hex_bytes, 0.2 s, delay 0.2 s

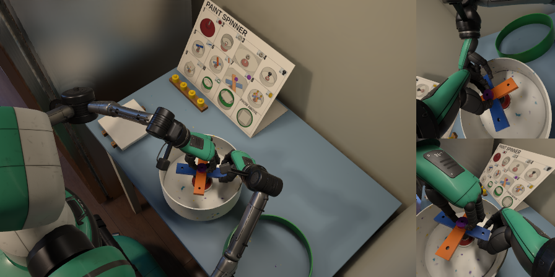R 50 978 499, -47 88 4, 8 0 100, 14, tips 15 25 125, 16 65 125, 7 43 73, -10 40 65, -22 39 58. L -13 954 504, -1 100 3, -100 -2 8, 21, tips 16 -29 124, 23 -66 125, 6 -64 125, -10 -43 56, -22 -42 51. Base. Camera 1096, 1 85 53, 100 -1 0

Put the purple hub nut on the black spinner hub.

800800800800800800FE67F78147FC7FD7F28018008017F18008007F28038037F47F57FC8017FD801CBDEFF800800800800800800800800800800800800800800800800800800
